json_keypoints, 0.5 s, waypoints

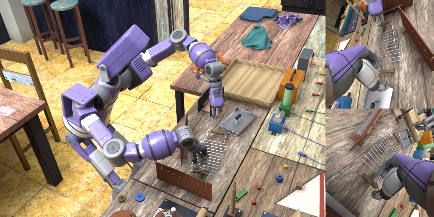R 637 -89 74, 35 -19 -92, -14 96 -25, 48, tips 15 15 124, 24 78 125, 7 79 125, -9 40 66. L 567 214 152, -10 25 -96, -53 80 26, 48, tips 15 -15 124, 24 -78 125, 7 -78 125, -10 -40 66. Base. Camera 1077 -996 1153, -45 66 -60, 85 51 -8
{"right": {"points": [595.6, -66.6, 184.6, 641.8, -121.7, 82.6, 632.3, -56.1, 65.8], "thumb": [15.2, 15.0, 124.4], "index": [23.7, 78.1, 125.4], "middle": [6.7, 78.7, 125.4], "ring": [-9.5, 40.3, 65.8]}, "left": {"points": [579.4, 184.4, 267.4, 549.1, 241.7, 160.9, 585.4, 186.9, 142.9], "thumb": [15.2, -15.0, 124.4], "index": [23.7, -78.1, 125.4], "middle": [6.6, -78.3, 125.4], "ring": [-9.5, -40.3, 65.7]}, "base": [0.0, 0.0, 0.000]}

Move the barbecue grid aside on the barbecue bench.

{"right": {"thumb": [15.2, 14.9, 124.4], "index": [22.9, 78.5, 125.4], "middle": [6.8, 78.8, 125.4], "ring": [-9.5, 40.3, 65.7]}, "left": {"points": [562.2, 164.7, 185.0, 590.7, 230.7, 83.0, 600.3, 165.1, 66.2], "thumb": [15.2, -14.9, 124.4], "middle": [6.8, -77.9, 125.4], "ring": [-9.5, -40.3, 65.6]}, "base": [-0.2, 0.2, 0.000]}
